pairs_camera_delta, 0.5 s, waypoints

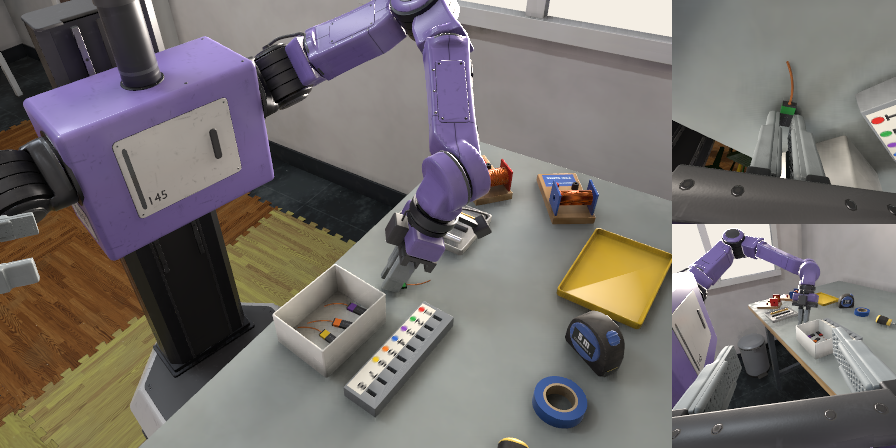R -363 27 650, 91 -22 35, 41 49 -76, 94. L 88 85 868, -34 71 62, -1 65 -76, 11. Camera 1452, -7 -76 -65

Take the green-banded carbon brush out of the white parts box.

R: position x=+0 y=+0 z=+0 rotation rx=+0.0 ry=+0.0 rz=-0.1 | L: position x=+0 y=+0 z=+0 grip=+15
